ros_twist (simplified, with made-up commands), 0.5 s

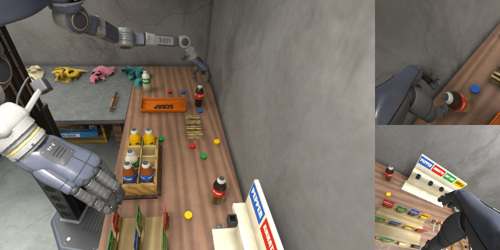R 430 -410 450, 0 0 -100, 100 0 0, 96, tips 15 -12 123, 21 106 124, 4 106 125, -13 107 122, -28 104 102. L 576 524 174, 0 0 -100, -100 9 0, 42, tips 15 -19 124, 24 -76 125, 6 -75 125, -10 -40 66, -21 -40 59. Base. Camera 636 -624 834, -8 75 -66, 99 14 4

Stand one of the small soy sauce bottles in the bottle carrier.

right_twist: {linear: {x: 0.000, y: 0.000, z: 0.000}, angular: {x: 0.00, y: 0.00, z: 0.00}}
right_gripper: {position: 0.096}
right_thumb: {thumb_x: 0.000, thumb_y: 0.000, thumb_z: 0.000}
right_index: {index_x: 0.000, index_y: 0.000, index_z: 0.000}
right_middle: {middle_x: 0.000, middle_y: 0.000, middle_z: 0.000}
right_ring: {ring_x: 0.000, ring_y: 0.000, ring_z: 0.000}
right_little: {little_x: 0.000, little_y: 0.000, little_z: 0.000}
left_twist: {linear: {x: 0.000, y: 0.000, z: -0.060}, angular: {x: 0.00, y: 0.00, z: 0.00}}
left_gripper: {position: 0.031}
left_thumb: {thumb_x: 0.000, thumb_y: -0.012, thumb_z: 0.000}
left_index: {index_x: 0.000, index_y: 0.013, index_z: 0.000}
left_middle: {middle_x: 0.000, middle_y: 0.012, middle_z: 0.000}
left_ring: {ring_x: 0.000, ring_y: 0.000, ring_z: 0.000}
left_little: {little_x: 0.000, little_y: 0.000, little_z: 0.000}
cmd_vel: {linear: {x: 0.000, y: 0.000}, angular: {z: 0.000}}
